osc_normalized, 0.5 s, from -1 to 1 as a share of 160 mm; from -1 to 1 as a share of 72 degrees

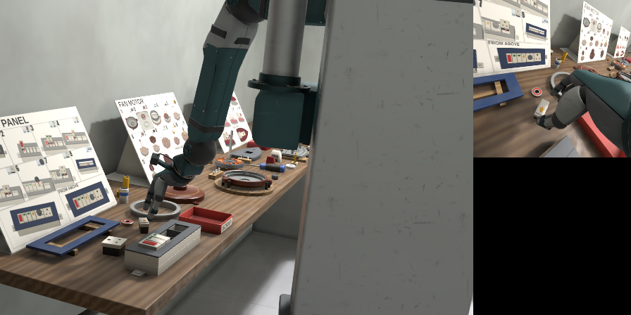R 437 470 56, -14 35 -93, 93 38 0, 36, tips 15 12 124, 15 82 126, 6 43 74. Base. Camera -842 162 504, 97 8 -22, 10 -99 10

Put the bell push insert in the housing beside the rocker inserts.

[-0.012, 0.026, -0.133, -0.006, -0.001, 0.007, 0.44, 0.000, 0.045, 0.000, 0.000, -0.026, 0.000, 0.000, 0.000, 0.000, 0.000, 0.000, 0.000]
